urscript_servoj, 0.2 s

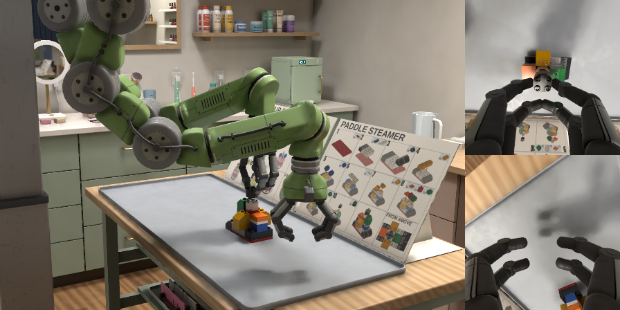R joints 26 -21 57 68 133 131 -45, 418 -365 899, 0 0 -100, -88 48 0, 41, tips 18 -29 131, 18 29 130, -18 28 130, -18 -28 131. L joints -40 24 12 78 119 148 71, 459 -117 949, 0 0 -100, -2 100 0, 25, tips 19 20 146, 18 -21 147, -18 -5 141, -18 5 141. Torso joints 799. Base. Camera -311 -1339 1348, 48 85 -21, 87 -49 0
servoj([0.4591, -0.3597, 0.9873, 1.1871, 2.3138, 2.2784, -0.7813]) # right
rq_move(172) # right
set_thumb([0.018, -0.029, 0.131]) # right
set_index([0.018, 0.029, 0.130]) # right
set_middle([-0.018, 0.028, 0.130]) # right
set_ring([-0.018, -0.028, 0.131]) # right
servoj([-0.6954, 0.4147, 0.2013, 1.3575, 2.0844, 2.5881, 1.2353]) # left
rq_move(205) # left
set_thumb([0.019, 0.020, 0.146]) # left
set_index([0.018, -0.021, 0.147]) # left
set_middle([-0.018, -0.005, 0.141]) # left
set_ring([-0.018, 0.005, 0.141]) # left
set_torso([0.799])
set_base([0.000, 0.000, 0.0000])

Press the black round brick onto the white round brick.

set_thumb([0.018, -0.028, 0.131]) # right
set_index([0.018, 0.029, 0.131]) # right
set_middle([-0.018, 0.028, 0.131]) # right
set_ring([-0.018, -0.029, 0.131]) # right
servoj([-0.6939, 0.4218, 0.1901, 1.3513, 2.1004, 2.5684, 1.2414]) # left
rq_move(236) # left
set_thumb([0.019, -0.008, 0.134]) # left
set_index([0.019, 0.018, 0.126]) # left
set_middle([-0.018, 0.015, 0.129]) # left
set_ring([-0.018, -0.015, 0.129]) # left
set_base([0.000, 0.000, -0.0002])
